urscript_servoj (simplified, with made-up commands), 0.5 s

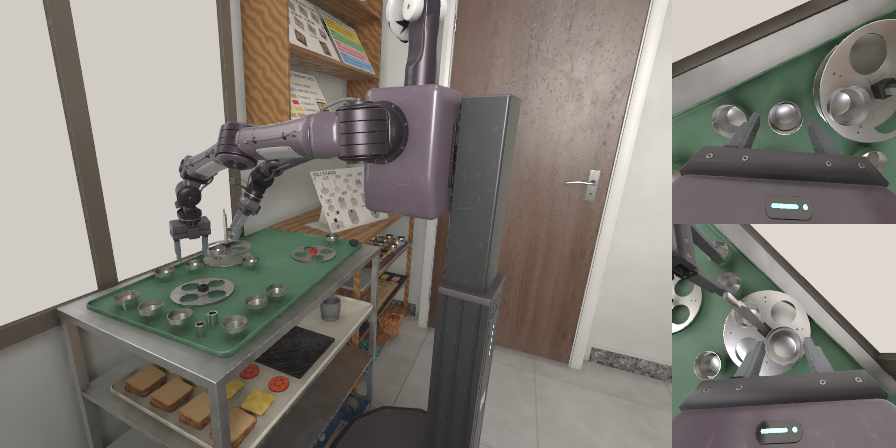R joints 89 -1 -127 35 -28 33 -89, 722 22 108, 26 46 -85, 87 -49 0, 56. L joints 86 12 -117 30 -60 20 -82, 698 217 66, 16 -6 -99, -33 -95 0, 68. Torso joints 754. Base. Camera -272 801 464, 55 -79 -27, -82 -58 1
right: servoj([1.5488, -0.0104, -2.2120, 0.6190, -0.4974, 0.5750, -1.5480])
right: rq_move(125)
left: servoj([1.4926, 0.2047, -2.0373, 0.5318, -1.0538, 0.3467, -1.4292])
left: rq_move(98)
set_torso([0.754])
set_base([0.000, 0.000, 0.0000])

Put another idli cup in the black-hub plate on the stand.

right: servoj([1.5568, 0.0093, -2.2042, 0.6531, -0.4989, 0.5568, -1.5476])
right: rq_move(141)
left: servoj([1.4981, 0.2219, -2.0245, 0.5671, -1.0561, 0.3266, -1.4201])
set_base([0.000, 0.000, -0.0001])
